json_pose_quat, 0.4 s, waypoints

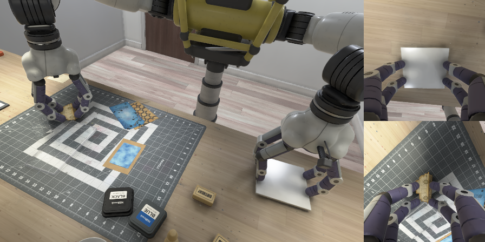R 716 -429 35, 0 0 -100, -73 69 0, 30, tips 29 -27 234, 29 28 235, -29 26 234, -29 -27 234. L 726 327 36, 0 0 -100, -1 -100 0, 115, tips 29 69 235, 29 -72 235, -29 -72 234, -29 73 234. Camera 1177 93 537, -74 -16 -66, -29 95 9
{"right": {"position": [0.716, -0.429, 0.035], "rotation": [0.002, -0.395, 0.919, 0.001], "gripper": 0.030, "thumb": [0.029, -0.027, 0.234], "index": [0.029, 0.028, 0.235], "middle": [-0.029, 0.026, 0.234], "ring": [-0.029, -0.027, 0.234]}, "left": {"position": [0.726, 0.327, 0.036], "rotation": [0.001, -1.000, 0.004, 0.000], "gripper": 0.115, "thumb": [0.029, 0.069, 0.235], "index": [0.029, -0.072, 0.235], "middle": [-0.029, -0.072, 0.234], "ring": [-0.029, 0.073, 0.234]}}

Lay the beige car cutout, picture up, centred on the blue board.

{"right": {"position": [0.716, -0.429, 0.056], "gripper": 0.029, "index": [0.029, 0.027, 0.234]}, "left": {"position": [0.726, 0.327, 0.059], "rotation": [0.002, -1.000, 0.005, 0.001], "gripper": 0.101, "thumb": [0.029, 0.042, 0.231], "index": [0.029, -0.031, 0.229], "middle": [-0.029, -0.031, 0.228], "ring": [-0.029, 0.031, 0.228]}}
